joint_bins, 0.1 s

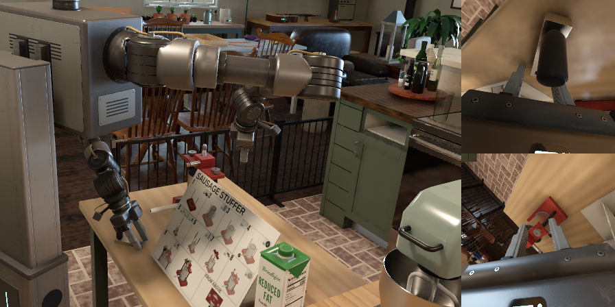R joints 90 62 -109 132 -49 -29 28, 460 -287 315, 43 25 -87, -75 -44 -50, 39. L joints 41 7 -122 95 -5 -50 66, 235 -73 17, 18 -47 -86, 94 35 1, 46. Torso joints 929. Base. Camera -752 -1031 852, 78 51 -36, 57 -82 7

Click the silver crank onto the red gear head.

128 128 128 128 128 128 128 182 128 128 128 128 128 128 128 13 128 128 128 128
